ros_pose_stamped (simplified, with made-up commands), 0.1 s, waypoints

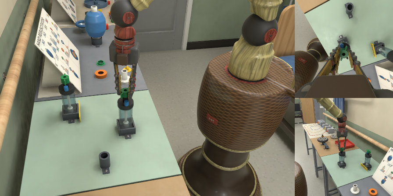R 550 -146 195, 0 0 -100, 71 -70 1, 29. Camera 976 507 759, -50 -62 -61, -79 61 4
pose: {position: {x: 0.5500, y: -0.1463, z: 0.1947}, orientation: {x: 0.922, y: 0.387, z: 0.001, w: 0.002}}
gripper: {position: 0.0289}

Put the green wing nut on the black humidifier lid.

pose: {position: {x: 0.5504, y: -0.1469, z: 0.1925}, orientation: {x: 0.998, y: -0.058, z: 0.003, w: 0.000}}
gripper: {position: 0.0000}
